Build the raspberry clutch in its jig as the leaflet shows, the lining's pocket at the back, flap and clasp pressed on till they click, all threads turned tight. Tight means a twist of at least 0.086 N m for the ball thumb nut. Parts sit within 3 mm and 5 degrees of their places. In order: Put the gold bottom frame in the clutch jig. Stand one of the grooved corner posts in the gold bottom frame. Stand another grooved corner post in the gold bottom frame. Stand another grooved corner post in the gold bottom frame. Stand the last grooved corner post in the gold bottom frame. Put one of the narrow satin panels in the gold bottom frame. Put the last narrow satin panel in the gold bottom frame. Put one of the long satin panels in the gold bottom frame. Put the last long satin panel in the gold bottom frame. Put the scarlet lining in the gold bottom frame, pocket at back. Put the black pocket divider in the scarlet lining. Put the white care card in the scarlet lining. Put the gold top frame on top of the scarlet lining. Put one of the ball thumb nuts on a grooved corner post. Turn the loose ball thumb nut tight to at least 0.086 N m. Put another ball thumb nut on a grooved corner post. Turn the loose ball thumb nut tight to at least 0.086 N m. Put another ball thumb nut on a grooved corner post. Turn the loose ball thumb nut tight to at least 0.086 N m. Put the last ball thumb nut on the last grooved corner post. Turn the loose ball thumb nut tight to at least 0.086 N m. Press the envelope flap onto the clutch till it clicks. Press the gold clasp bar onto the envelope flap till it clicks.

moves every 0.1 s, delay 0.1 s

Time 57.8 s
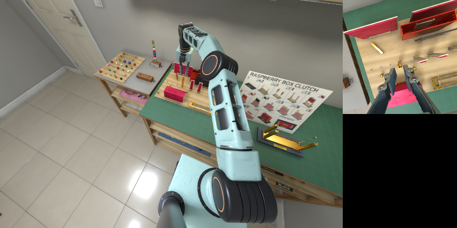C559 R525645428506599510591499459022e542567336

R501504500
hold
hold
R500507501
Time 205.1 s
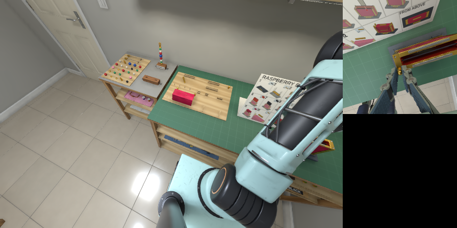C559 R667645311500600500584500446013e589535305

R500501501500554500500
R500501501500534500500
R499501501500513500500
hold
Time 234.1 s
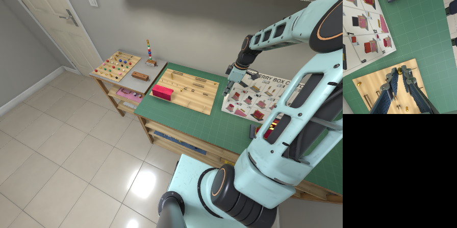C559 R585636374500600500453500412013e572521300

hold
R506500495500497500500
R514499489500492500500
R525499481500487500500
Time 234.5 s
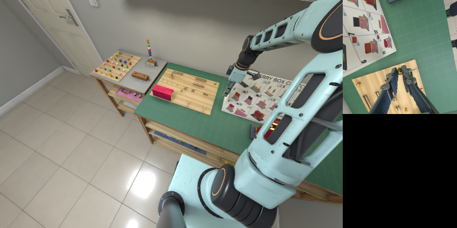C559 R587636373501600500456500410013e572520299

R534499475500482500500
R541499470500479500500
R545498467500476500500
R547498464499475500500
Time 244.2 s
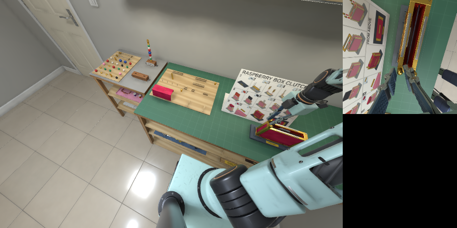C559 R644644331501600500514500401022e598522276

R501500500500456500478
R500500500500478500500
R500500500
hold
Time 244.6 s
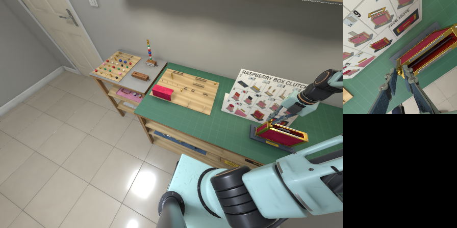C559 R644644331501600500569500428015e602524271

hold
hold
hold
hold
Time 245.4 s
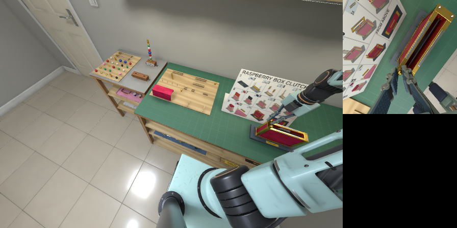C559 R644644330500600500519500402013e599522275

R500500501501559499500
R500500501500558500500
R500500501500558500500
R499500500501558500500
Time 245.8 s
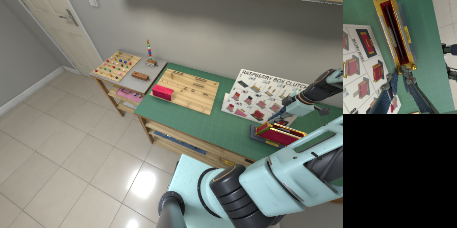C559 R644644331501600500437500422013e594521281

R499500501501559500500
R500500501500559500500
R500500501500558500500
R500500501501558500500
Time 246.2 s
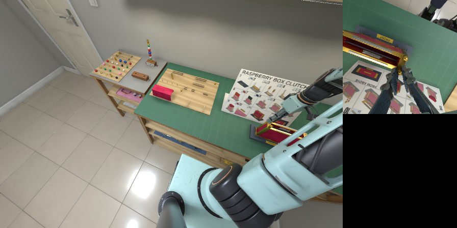C559 R644644331500600500401500489013e590521285

R500500501501558500500
R500500501500558500500
R500500501500558500500
R500500500501558500500
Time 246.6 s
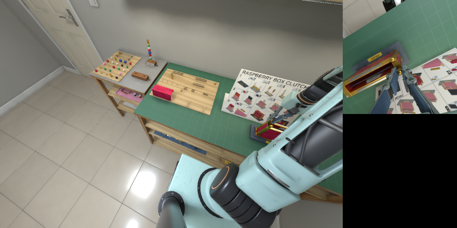C559 R644644331501600500427501569013e586521290

R500500500501558500500
R500500500501559500500
R500500501500559500500
R500500501500557501500
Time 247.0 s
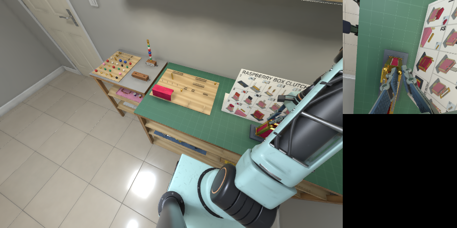C559 R644645330501600500507500600013e581522296

R500500501501557500500
R500500500501559500500
R500500501500559500500
R500500501500558500500
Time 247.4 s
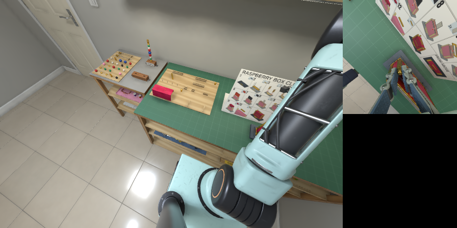C559 R644644331501600500581499559013e577524302

R500501500500558500500
R499501500500558500500
R499501500500558500500e487512518
R499501501500557501500
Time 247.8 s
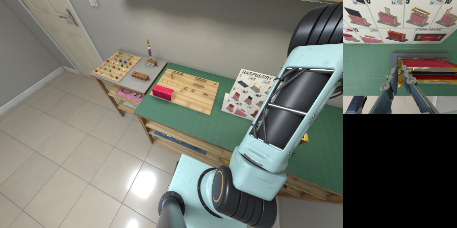C559 R644644331501600500594499465013e570529311

R499501501500557501500
R499501501500555501500
R499501501500534500500
R499501501500511500500
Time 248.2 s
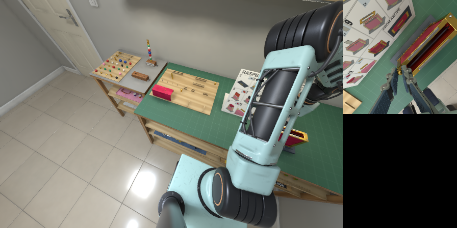C559 R644644330501600500550499413013e567533315

hold
hold
R499501501500499501510
R499501501500499501509
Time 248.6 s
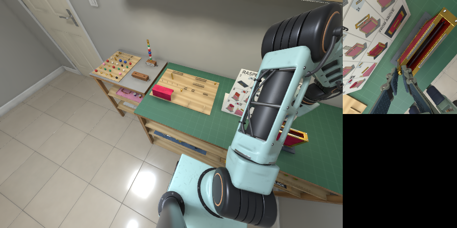C559 R644644331501600500546499411013e566534316

hold
hold
R500500499500487500500
R500499499500464499500
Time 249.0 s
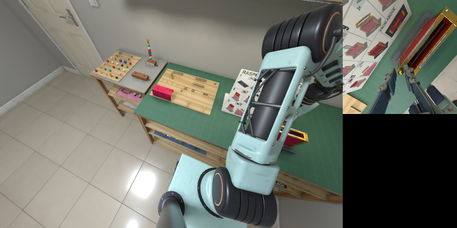C559 R644645331501600500548499412023e567534316

R501499499500448499500
R500499499500442500500
R501500500500442500500
R500500500500441500500
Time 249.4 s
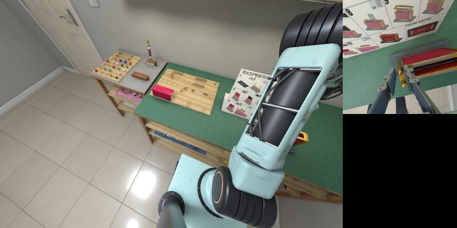C559 R644644330501600500595499470022e570530311

R500499500500441499500
R500499499500442499500
R500500499500442500500
R501500500499442500500
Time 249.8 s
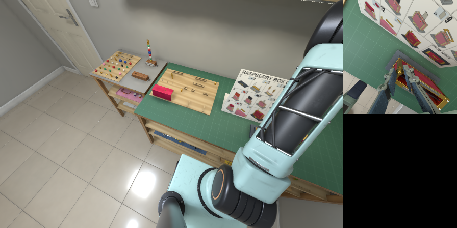C559 R644644330501600500577499564023e576524302

R501500500499443500500
R500500500500442500500
R500500500500443500500
R500500500500442500500
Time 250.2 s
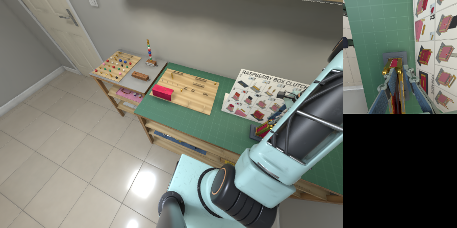C559 R644645331501600500512500599022e580523298

R500500500500442500500
R500499499500442500500
R500500499499442500500
R500500500499443500500
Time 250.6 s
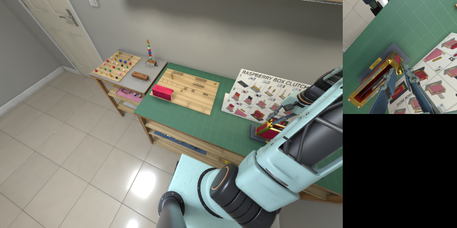C559 R644644330501600500431500572023e585521291

R500500501500443500500
R500500500500443500500
R500500499500442500500
R500500500499442500500
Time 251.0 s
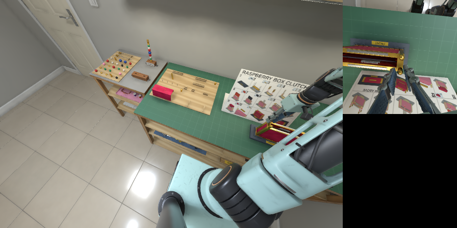C559 R644644331501600500400501493022e589521286

R500500500499443500500
R500500500500442500500
R501500499500441500500
R500500499500443500500
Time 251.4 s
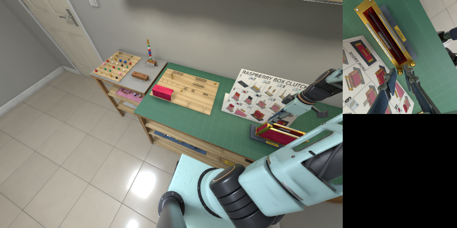C559 R644644331501600500441501419022e594521280

R500501500499442500500
R500501500499441500500
R500500500499441500500
R500500500500441500500
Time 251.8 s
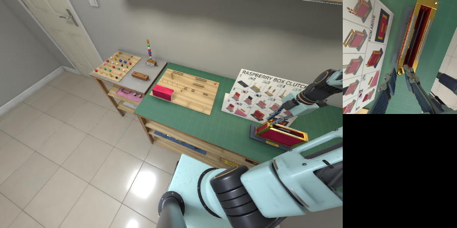C559 R644644331501600500534499406022e600523273

R500500500500455501478
R500500500500479501500
R500500500500495500500
hold
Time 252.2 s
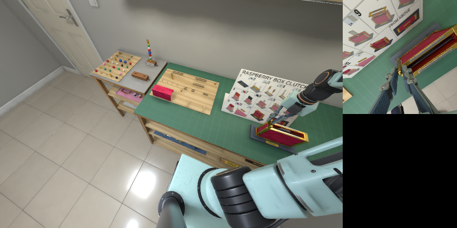C559 R644644331501600500569500428014e603524270

hold
hold
hold
hold
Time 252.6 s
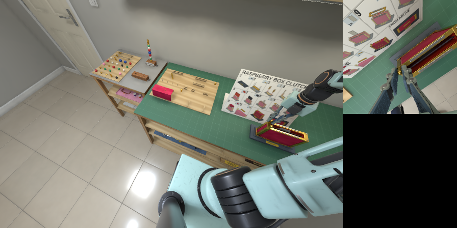C559 R644644331501600500569500428013e603524270

R500500500500524500500
R500500500500549500500
R500500500500557500500
R500500500501558500500e486494516
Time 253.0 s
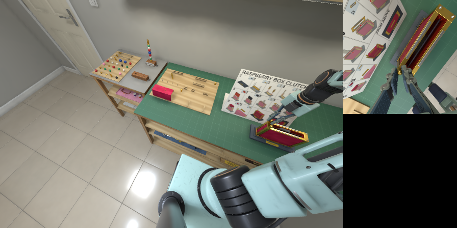C559 R644645330501600500519500402013e599523274

R500500500501558500500
R500500500500558499500
R500500501500559499500
R500500501500559500500
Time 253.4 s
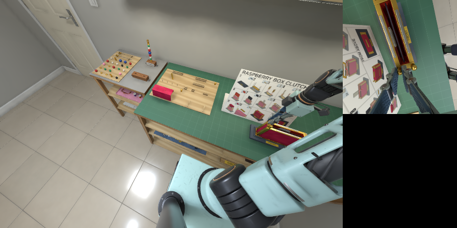C559 R644645330501600500445500416013e595521279

R500500501501557500500
R500500501501558500500
R500500501500558500500
R500500501500558500500
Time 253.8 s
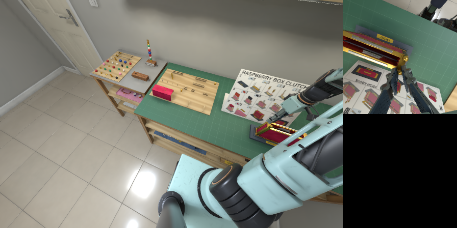C559 R644645331500600500401500489013e590521285

R500500500501557500500
R500500500501558500500
R500500501500558500500
R500500501500558500500
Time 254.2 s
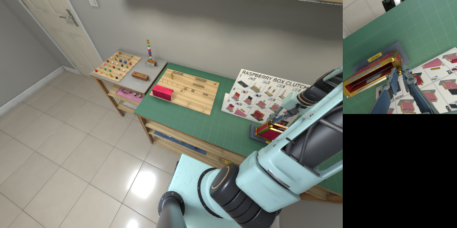C559 R644645330501600500435501576013e585521292

R500500501501559500500
R500500500501558500500
R500500501501559500500
R500500501501559500500
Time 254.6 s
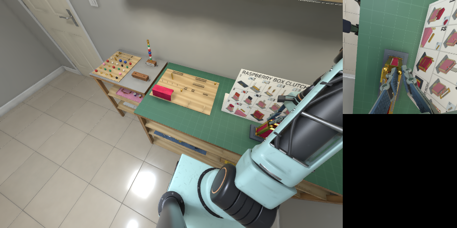C559 R644645330501600500506500600013e581522296

R500500501501558500500
R500500501500558500500
R500500501500558500500
R500500501501557500500
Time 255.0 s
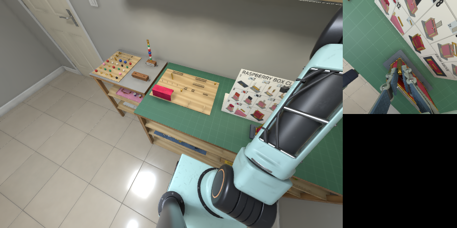C559 R644645330501600499581500559013e576525302

R499501500501559500500e487510517
R499501500500558500500
R499501500500557500500
R499501501500558501500
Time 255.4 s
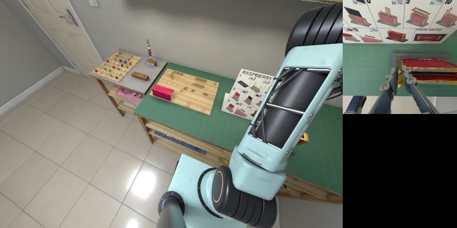C559 R644645330501600500597499476013e571528309

R499501501500558501500
R499501501500554501500
R499501501500533501500
hold
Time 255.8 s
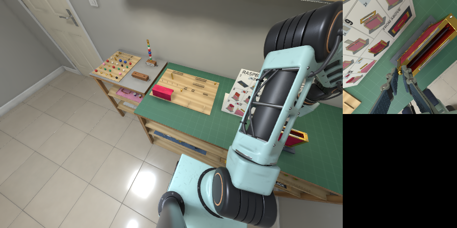C559 R644645330501600500550499413013e567533316

hold
hold
R499501500501500500510
R499501500501500500509
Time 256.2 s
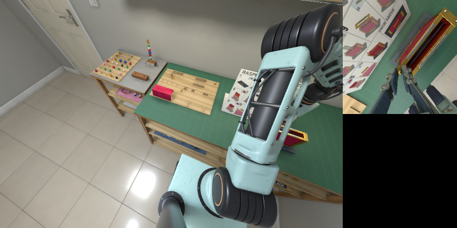C559 R644645331501600500546499411013e566534317

hold
hold
R501500499500487500500
R500499499499464500500
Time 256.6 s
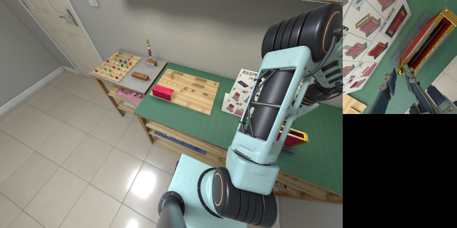C559 R644645330501600500552500415023e567533316

R500499499499447500500
R500500500500443500500
R501500500500442500500
R500499500500443500500
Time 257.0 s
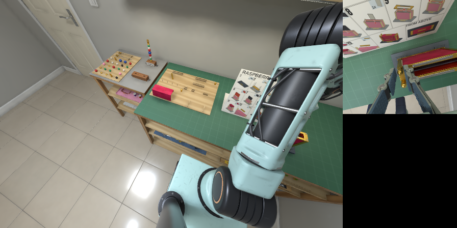C559 R644645330501600500596499470023e570530311

R500499500500443499500
R500500499500442499500
R500500499500443500500
R500500500499443500500
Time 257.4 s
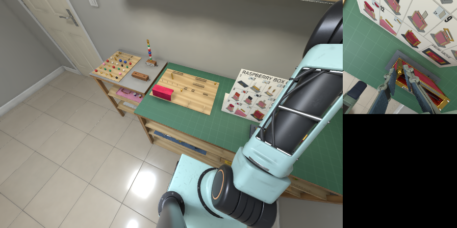C559 R644645330501600500584499554023e575525304

R501500500500443500500
R500500500500443500500
R501499499500442500500
R500500500500444500500
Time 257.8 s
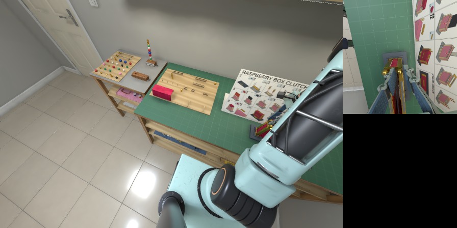C559 R644645330501600500514500599023e580523298

R500500500500442500500
R500500500499442500500
R500500500499443500500
R500500500500442500500
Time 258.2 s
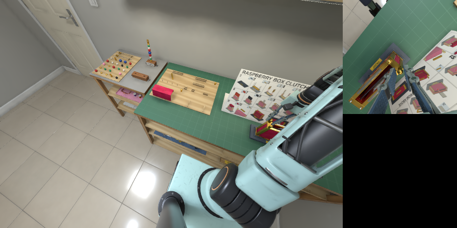C559 R644645330501600500426501568023e586521291

R500500499500442500500
R500500499500444500500
R500500500500442500500
R500500500500442500500
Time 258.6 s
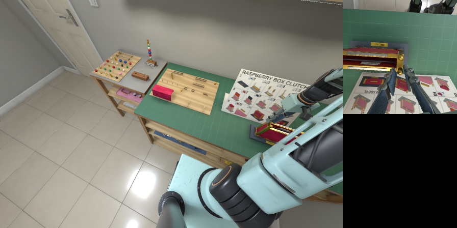C559 R644645330501600500400501498023e589521286

R500500500499442500500
R500500500499442500500
R500500500500442500500
R500500499500442500500
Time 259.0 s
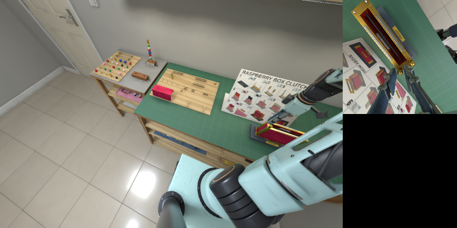C559 R644645330501600500437500422023e594521281

R500501499500443500500
R500501500499444500500
R500500500499442500500
R500499500500442500500
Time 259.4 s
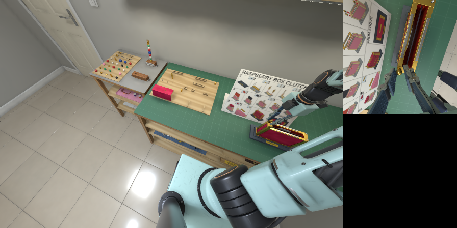C559 R644645330501600500519499402023e598522275

R501500500500456500478
R501500500500479500500
hold
hold
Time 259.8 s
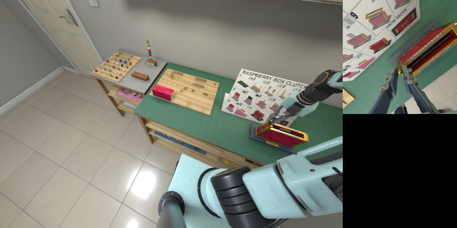C559 R644645330501600500565499424014e602524271

hold
hold
hold
hold
R500500499500525500500
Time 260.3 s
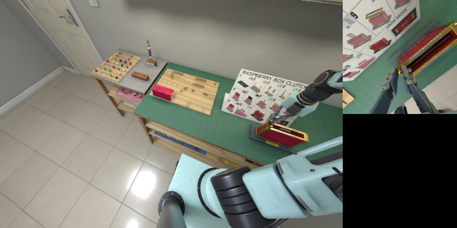C559 R644645331501600500565500424013e602524271

R500500499500550500500
R500500500500558500500
R501500500501559500500
R500500500501558500500e486495516
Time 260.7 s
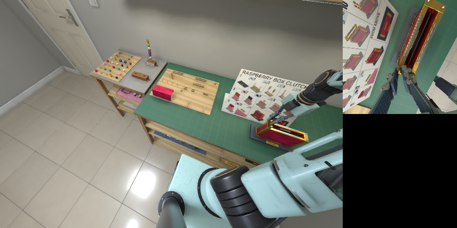C559 R644645330501600500512500401013e599523275

R500500500501558500500
R500500500500559499500
R500500501500558499500
R500500501500559500500
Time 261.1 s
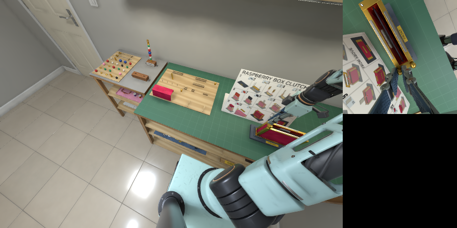C559 R644645330501600500431501427013e593521281

R500500501501558500500
R500500500501559500500
R500500500500558500500
R500500500500558500500
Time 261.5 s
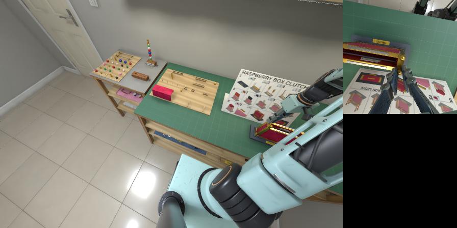C559 R644645330501600500400501508013e589521287

R500500501500559500500
R500500501500560500500
R500500501501558500500
R500500500501559500500
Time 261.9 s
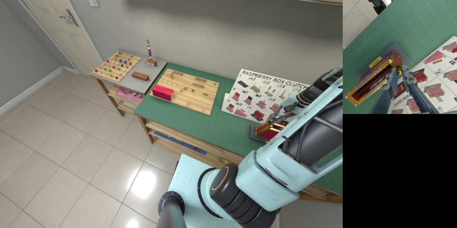C559 R644645330501600500443501582013e584522293

R500500500501560500500
R500500501501558500500
R500500500501559500500
R500500500500559500500
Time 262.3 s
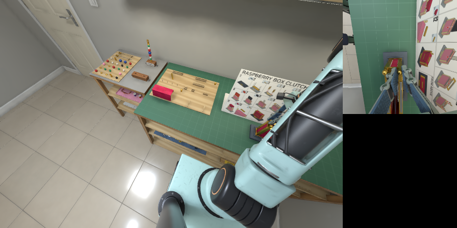C559 R644645330501600500528500596013e579523299

R500500500500558500500
R500500500500560500500
R500500500500556500500
R500500500500545500500
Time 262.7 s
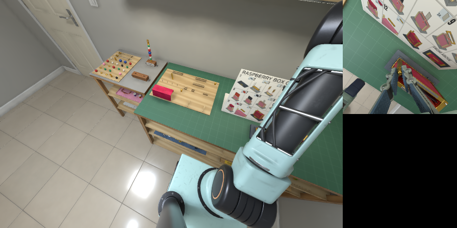C559 R644645330501600500592499539013e575526305

R500500500500533500500
R500500500500527500500
R500500500500525500500e494506509
R499500500500525500500
